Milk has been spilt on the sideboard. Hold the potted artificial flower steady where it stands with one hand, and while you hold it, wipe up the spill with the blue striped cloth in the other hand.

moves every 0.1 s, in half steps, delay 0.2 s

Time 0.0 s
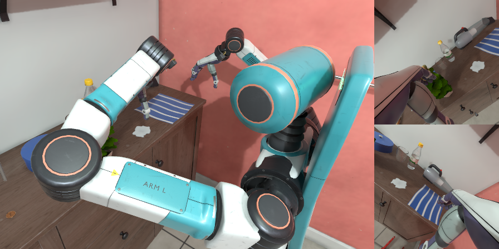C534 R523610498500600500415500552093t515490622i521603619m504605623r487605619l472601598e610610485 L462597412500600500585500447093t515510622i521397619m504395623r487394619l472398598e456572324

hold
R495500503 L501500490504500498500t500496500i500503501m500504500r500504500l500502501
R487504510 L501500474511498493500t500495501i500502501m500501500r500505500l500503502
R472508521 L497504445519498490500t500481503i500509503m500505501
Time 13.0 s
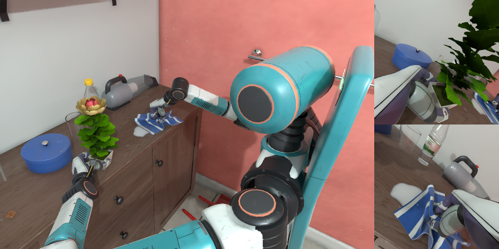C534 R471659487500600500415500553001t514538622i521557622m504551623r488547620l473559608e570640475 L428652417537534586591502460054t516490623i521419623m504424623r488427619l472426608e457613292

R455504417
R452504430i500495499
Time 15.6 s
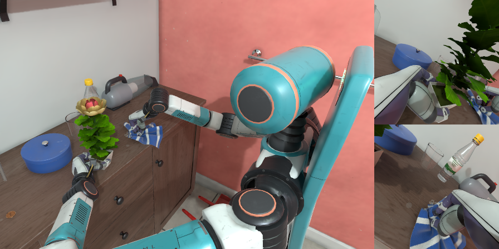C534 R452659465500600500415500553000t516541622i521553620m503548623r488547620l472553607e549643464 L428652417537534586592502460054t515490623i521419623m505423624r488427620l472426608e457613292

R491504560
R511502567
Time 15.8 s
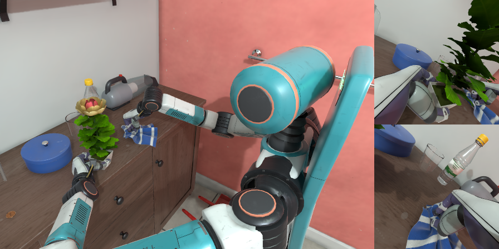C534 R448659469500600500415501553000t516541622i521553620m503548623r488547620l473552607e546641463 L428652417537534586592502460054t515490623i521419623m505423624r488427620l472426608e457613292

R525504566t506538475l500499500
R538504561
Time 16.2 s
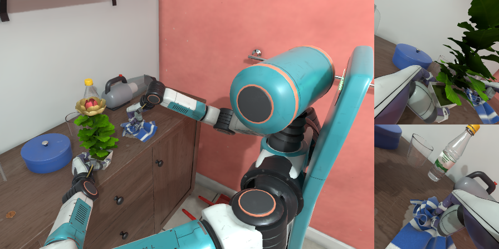C534 R452659482500600500415500553000t516541622i521553620m503548623r488547620l473551606e551639468 L428652417537534586591502460054t515490623i521419623m505423624r488427620l472426608e457613292

R533504526
R519504511
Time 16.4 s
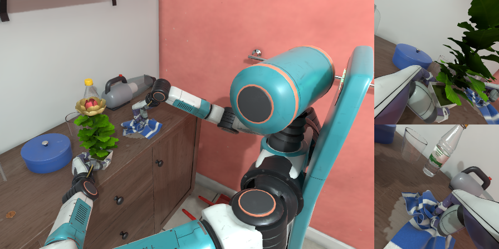C534 R457659487500600500415500553000t516541622i521553620m503548623r488547620l473550606e556640470 L428652417537534586591502460054t515490623i521419623m505423624r488427620l472426608e457613292

Rl500499500
hold
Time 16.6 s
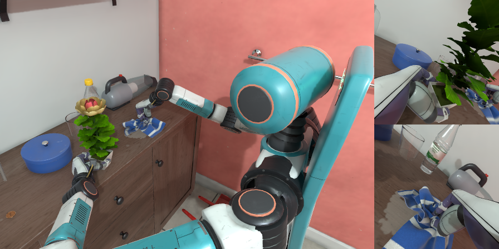C534 R459659489500600500415500553000t516541622i521553620m503548623r488547620l473550606e557640471 L428652417537534586591502460054t515490623i521419623m505423624r488427620l472426608e457613292

hold
R505490507l500499500
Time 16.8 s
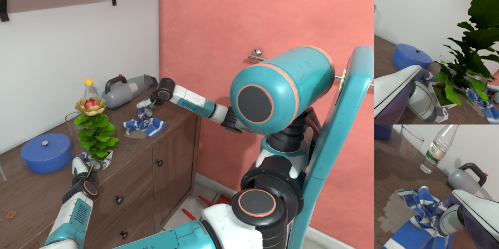C534 R459659489500600500415500553000t516541622i521553620m503548623r488547620l473549606e558640471 L428652417537534586591502460054t515490623i521419623m505423624r488427620l472426608e457613292

R513478519
R523462543
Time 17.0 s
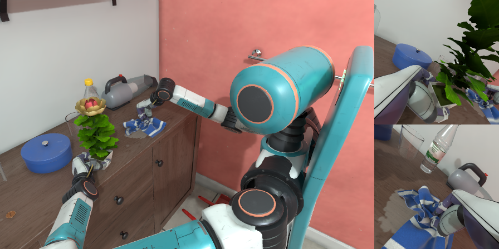C534 R459659489500600500415500553000t516541622i521553620m503548623r488547620l473549606e558639471 L428652417537534586591502460054t515490623i521419623m505423624r488427620l472426608e457613292

R532450564
R538456579
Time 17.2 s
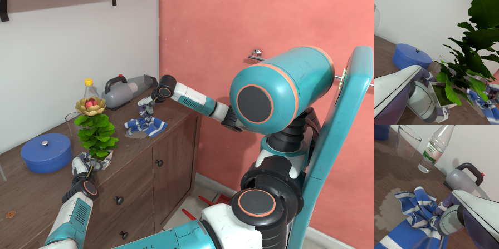C534 R462655494500600500415500553000t516541622i521553620m503548623r488547620l473548606e559637473 L428652417537534586591502460054t515490623i521419623m505423624r488427620l472426608e457613292

R541472585
R543484589
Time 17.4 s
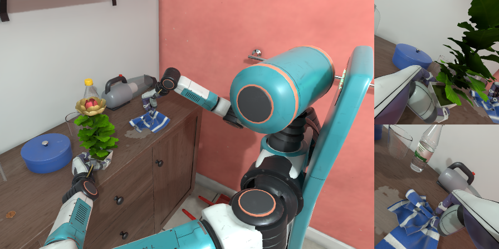C534 R466650502500600500415500553000t516541622i521553620m503548623r488547620l473548606e561634476 L428652417537534586591502460054t515490623i521419623m505423624r488427620l472426608e457613292

R543496589
R543510586
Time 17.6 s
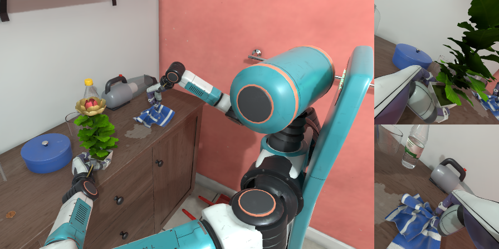C534 R471648512500600500415500553000t516541622i521553620m503548623r488547620l473548606e564631478 L428652417537534586591502460054t515490623i521419623m505423624r488427620l472426608e457613292

R542520583
R532530567
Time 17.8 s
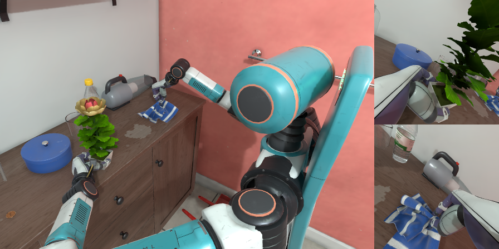C534 R475649522500600499415500553000t516541622i521553620m503548623r488547620l473548606e566630479 L428652417537534586592502460054t515490623i521419623m505423624r488427620l472426608e457613292

R522532548
R514528527
